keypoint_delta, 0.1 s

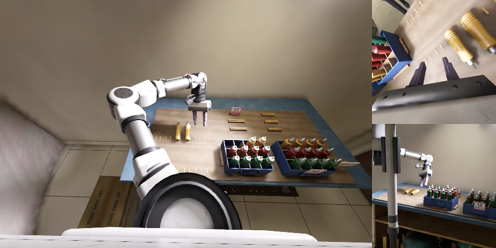R 76 553 431, 8 84 -53, -85 33 40, 43. Base. Camera 1448, 0 79 61, 100 0 0

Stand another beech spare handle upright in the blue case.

R467517524492503499477478469 B500500500
